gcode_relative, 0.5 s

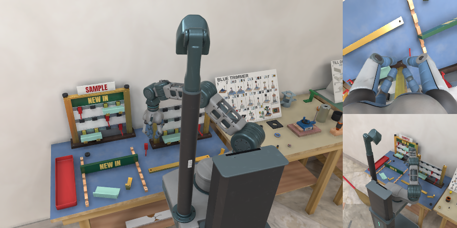R 493 148 161, 0 0 -100, 92 39 -1, 26, tips 0 -22 157, 22 0 157, 0 22 157, -23 0 157. Base. Camera -700 415 1096, 80 -24 -55, -28 -96 2

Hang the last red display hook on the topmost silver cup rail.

G91 G1 X10.4 Y38.7 Z-83.6 A-0.1 B-0.2 C-2.4 S25.8
